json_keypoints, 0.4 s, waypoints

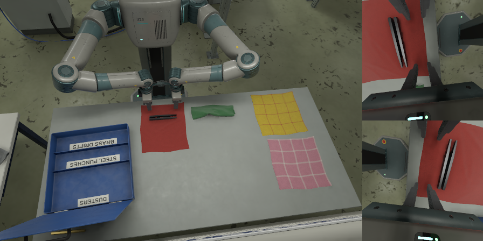R 425 -58 912, 0 0 -100, 100 -1 0, 30. L 427 96 915, 0 0 -100, -100 0 0, 31. Base. Camera 1105 12 2045, -45 8 -89, 11 99 4
{"right": {"points": [424.6, -58.2, 1032.5, 399.4, -57.9, 912.5, 449.6, -58.3, 912.5]}, "left": {"points": [427.2, 95.2, 1035.0, 401.7, 95.8, 915.0, 453.0, 95.8, 915.1]}, "base": [0.0, 0.0, 0.000]}

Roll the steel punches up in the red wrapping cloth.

{"right": {"points": [424.5, -58.2, 1013.2, 398.6, -58.2, 893.4, 448.8, -58.3, 893.1]}, "left": {"points": [426.4, 95.4, 1013.4, 401.0, 95.9, 893.4, 452.3, 95.8, 893.5]}}
